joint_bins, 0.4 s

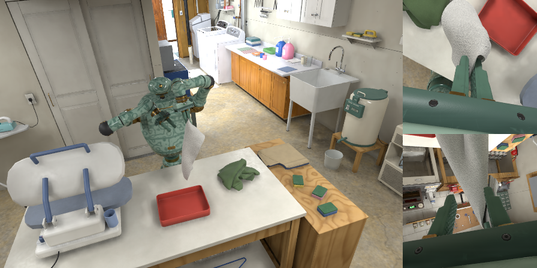R joints 109 31 -69 133 -145 94 41, 417 5 396, 67 53 -52, -62 79 1, 40. L joints 148 14 -111 74 163 -118 114, 496 97 464, 24 10 -96, 38 -93 0, 5. Torso joints 342. Base. Camera 1820 -99 1162, -84 17 -51, 25 97 -8

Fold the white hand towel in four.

125 104 118 119 101 123 142 93 128 128 128 128 128 128 128 10 128 128 128 128
